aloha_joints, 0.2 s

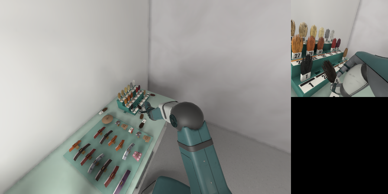R joints -46 43 103 -26 35, 513 512 66, 7 56 -82, 92 29 27, 10, tips 14 29 124, 16 63 125, 7 45 63. Torso joints 478. Base. Head 28 42. Camera 14 212 727, 66 35 -67, 47 -88 0
[-0.800, 0.757, 1.791, -0.462, 0.607, 0.10, 0.014, 0.029, 0.124, 0.016, 0.063, 0.125, 0.007, 0.045, 0.063, 0.478, 0.000, 0.000, 0.000, 0.490, 0.732]

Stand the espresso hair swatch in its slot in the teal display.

[-0.816, 0.809, 1.740, -0.510, 0.858, 0.00, 0.016, 0.039, 0.121, 0.016, 0.054, 0.122, 0.007, 0.045, 0.064, 0.478, 0.000, 0.000, 0.000, 0.490, 0.732]
